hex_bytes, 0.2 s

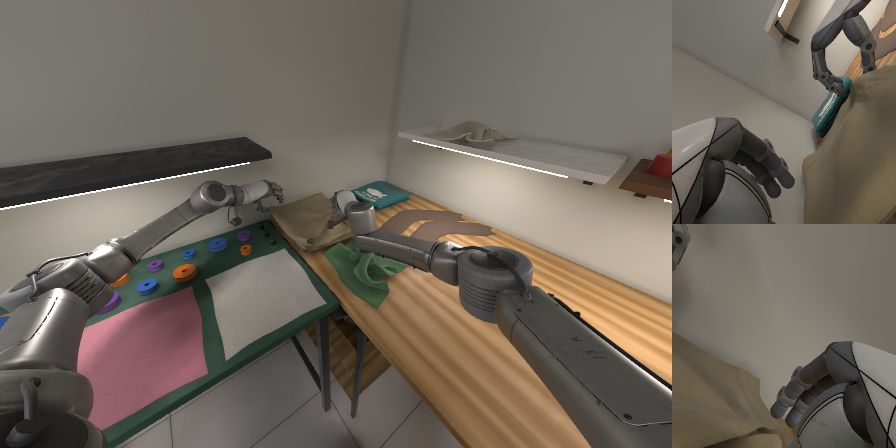R 8 426 740, -14 79 59, -19 -61 77, 31, tips 15 28 135, 25 74 136, 6 75 136, -11 76 131. L -233 391 729, 12 77 62, -75 49 -46, 45, tips 13 -20 134, 25 -81 135, 7 -81 136, -11 -82 131. Base. Head 15 33. Camera 497, 0 55 84, 100 0 0

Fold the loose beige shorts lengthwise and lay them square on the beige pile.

8037EC7F0800800800D678018068018007D38008007B08018007AA80080080080080080080090A800800800800800800800800800800800800800800800800800
